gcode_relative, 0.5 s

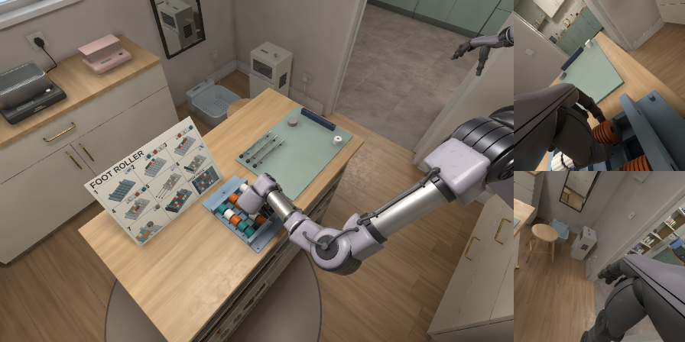R 487 -386 1201, 0 0 -100, 100 0 0, 96, tips 15 -12 123, 26 105 124, 5 106 125, -16 106 122, -40 102 103. L 365 512 890, 14 7 -99, -56 83 -2, 18, tips 15 -23 124, 22 -67 125, 5 -45 63, -12 -43 56, -28 -40 51. Base. Camera -110 738 1837, 54 -22 -81, -37 -93 0

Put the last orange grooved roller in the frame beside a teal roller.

T2 G91 G1 X0.0 Y0.0 Z0.0 A0.0 B0.0 C0.0 S20.4
T2 M100 (thumb) -2.2 12.9 2.7
T2 M100 (index) 0.9 -13.1 3.1
